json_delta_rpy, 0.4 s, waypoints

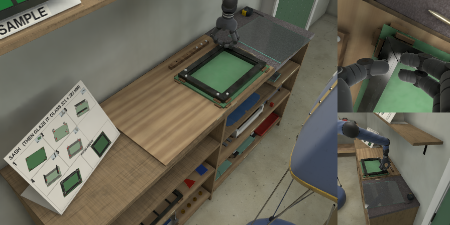R 733 -618 60, 1 0 -100, -98 -18 -1, 16, tips 0 -19 155, 15 20 160, -15 19 160. Base. Camera 163 823 1124, 37 -58 -73, -84 -54 0

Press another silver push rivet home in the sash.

{"arm": {"position": {"x": -2.3, "y": -0.5, "z": -11.4}, "rotation": {"roll": -0.2, "pitch": 0.3, "yaw": -0.1}, "grip": 0.13, "thumb": {"thumb_x": 0.0, "thumb_y": -4.2, "thumb_z": 5.2}, "index": {"index_x": 0.0, "index_y": -0.1, "index_z": 0.1}, "middle": {"middle_x": 0.0, "middle_y": 0.1, "middle_z": -0.1}}, "base": {"forward": -0.3, "left": 0.5, "turn_left": 0.0}}
